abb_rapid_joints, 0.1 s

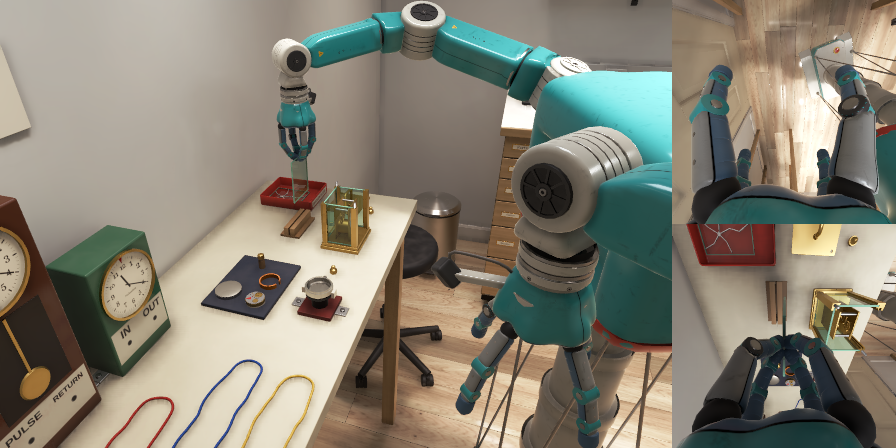R joints 102 55 -103 63 -64 82 87, 577 -341 196, 0 -1 -100, -43 90 -1, 2, tips 0 -7 124, 8 0 124, 0 8 123, -8 0 122. L joints 81 98 -61 135 -67 91 -9, 300 340 234, 0 0 -100, 40 -91 0, 126, tips 0 73 123, 73 0 123, 0 -73 123, -73 0 123. Torso joints 506. Base. Camera 473 663 604, 2 -86 -51, -100 -1 -3
T_ROB_R: MoveAbsJ [101.9,55.5,-103.5,63.4,-63.9,81.8,87.5], vmax, fine, tool0;
T_ROB_R: g_MoveTo 1.9;
T_ROB_R: Set_thumb [0.0,-7.3,123.5];
T_ROB_R: Set_index [7.7,0.0,123.5];
T_ROB_R: Set_middle [0.0,8.0,122.7];
T_ROB_R: Set_ring [-7.8,0.0,122.4];
T_ROB_L: MoveAbsJ [81.5,98.0,-60.7,134.7,-66.7,91.1,-9.3], vmax, fine, tool0;
T_ROB_L: g_MoveTo 126.1;
T_ROB_L: Set_thumb [0.0,72.7,123.1];
T_ROB_L: Set_index [72.8,0.0,123.1];
T_ROB_L: Set_middle [0.0,-72.8,123.1];
T_ROB_L: Set_ring [-72.8,0.0,123.1];
Set_torso [505.5];
Set_base [0.0,0.0,0.0];

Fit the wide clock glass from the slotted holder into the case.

T_ROB_R: MoveAbsJ [109.4,61.3,-105.3,78.0,-63.0,82.5,96.3], vmax, fine, tool0;
T_ROB_R: g_MoveTo 0.0;
T_ROB_R: Set_thumb [0.0,7.1,114.6];
T_ROB_R: Set_index [-12.8,0.0,110.1];
T_ROB_R: Set_middle [0.0,-9.4,111.1];
T_ROB_R: Set_ring [9.6,0.0,110.7];
T_ROB_L: MoveAbsJ [81.6,98.1,-60.6,134.7,-66.5,91.2,-9.3], vmax, fine, tool0;
Set_torso [504.4];
